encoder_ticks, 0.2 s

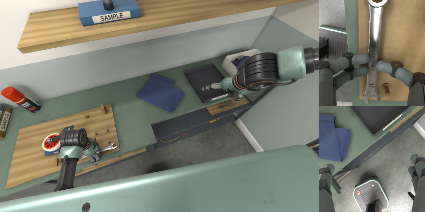R joints -20 126 141 -117 47 14, 418 -340 1127, 40 -12 -91, -43 -90 -7, 126, tips 0 -75 146, 12 74 147, -12 74 147. L joints -15 13 112 13 -97 -165, 338 290 841, 0 0 -100, 98 18 0, 11, tips 0 16 130, 12 -12 131, -12 -13 131. Torso joints 827. Base. Camera 121 -13 1574, 52 -9 -85, -17 -99 0
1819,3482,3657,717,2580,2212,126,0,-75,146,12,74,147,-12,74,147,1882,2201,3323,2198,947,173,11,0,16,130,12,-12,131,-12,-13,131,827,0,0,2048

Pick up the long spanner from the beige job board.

1819,3479,3657,717,2582,2209,126,0,-75,146,12,74,147,-12,74,147,1881,2198,3309,2195,963,169,0,0,10,127,12,-9,128,-12,-8,128,827,0,0,2048
